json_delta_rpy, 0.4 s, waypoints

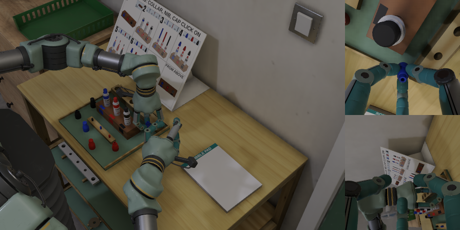R 517 -190 205, 84 52 -16, -38 35 -85, 39, tips 0 -28 146, 24 14 147, -24 14 147. L 561 -30 57, 0 0 -100, 51 86 0, 12, tips 0 14 146, 12 -6 146, -12 -7 146. Base. Camera -2 -765 1065, 47 51 -72, 74 -67 1

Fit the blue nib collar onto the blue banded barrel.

{"right": {"position": {"x": -0.3, "y": 0.5, "z": 0.3}, "rotation": {"roll": 0.2, "pitch": 0.0, "yaw": -0.2}, "thumb": {"thumb_x": 0.0, "thumb_y": -0.2, "thumb_z": 0.1}, "index": {"index_x": 0.1, "index_y": 0.7, "index_z": 0.3}, "middle": {"middle_x": -0.1, "middle_y": 0.8, "middle_z": 0.3}}, "left": {"position": {"x": -11.9, "y": 48.2, "z": 79.1}, "rotation": {"roll": -0.1, "pitch": 0.2, "yaw": -0.6}, "grip": 0.00, "thumb": {"thumb_x": 0.0, "thumb_y": -9.1, "thumb_z": -5.1}, "index": {"index_x": -12.9, "index_y": 6.8, "index_z": -7.8}, "middle": {"middle_x": 12.8, "middle_y": 8.0, "middle_z": -7.7}}, "base": {"forward": 0.6, "left": -0.9, "turn_left": 0.0}}
